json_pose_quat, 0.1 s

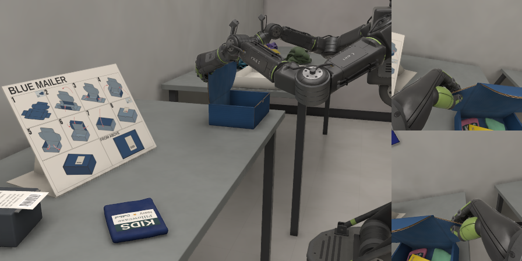R 635 -166 212, 20 75 -64, 97 -24 2, 0, tips 16 37 124, 25 49 125, 4 51 125, -12 51 122, -28 49 109. L 633 173 211, 21 -73 -65, -97 -25 -4, 0, tips 15 -40 124, 22 -52 125, 3 -52 125, -13 -52 123, -28 -50 109. Base. Camera 131 1619 466, 34 -89 -30, -94 -35 -1
{"right": {"position": [0.635, -0.166, 0.212], "rotation": [0.255, -0.710, -0.560, -0.343], "gripper": 0.000, "thumb": [0.016, 0.037, 0.124], "index": [0.025, 0.049, 0.125], "middle": [0.004, 0.051, 0.125], "ring": [-0.012, 0.051, 0.122], "little": [-0.028, 0.049, 0.109]}, "left": {"position": [0.633, 0.173, 0.211], "rotation": [0.243, 0.713, -0.562, 0.342], "gripper": 0.000, "thumb": [0.015, -0.040, 0.124], "index": [0.022, -0.052, 0.125], "middle": [0.003, -0.052, 0.125], "ring": [-0.013, -0.052, 0.123], "little": [-0.028, -0.050, 0.109]}, "base": [0.000, 0.000, 0.000]}

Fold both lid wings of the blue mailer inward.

{"right": {"position": [0.630, -0.163, 0.211], "rotation": [0.233, -0.749, -0.504, -0.361], "thumb": [0.017, 0.063, 0.113], "index": [0.019, 0.035, 0.118], "middle": [0.004, 0.045, 0.122], "ring": [-0.011, 0.046, 0.119]}, "left": {"position": [0.628, 0.170, 0.210], "rotation": [0.221, 0.749, -0.510, 0.361], "thumb": [0.018, -0.065, 0.113], "index": [0.020, -0.040, 0.120], "middle": [0.004, -0.048, 0.122], "ring": [-0.012, -0.045, 0.119]}}
